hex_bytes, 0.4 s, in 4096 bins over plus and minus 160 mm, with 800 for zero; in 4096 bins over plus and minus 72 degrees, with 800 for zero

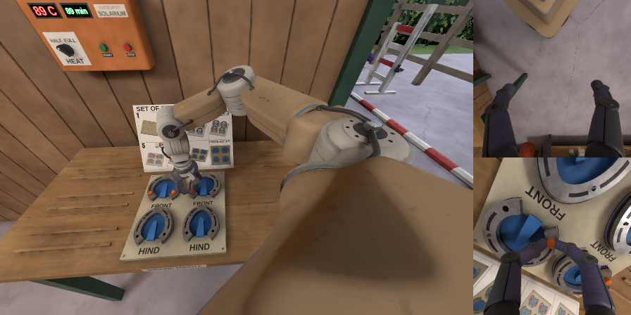R -178 556 389, -1 100 1, -77 0 -64, 8, tips 0 -15 145, 0 10 144. L -414 515 -182, 0 100 0, 10 0 -100, 126, tips 0 74 147, 0 -73 147. Base. Head -56 44. Camera 611, 0 70 72, 100 0 0

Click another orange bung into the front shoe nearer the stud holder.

80080E843800800800FFF80090971E8006DD6A8800800800800800800000800800800800800800800800800800800
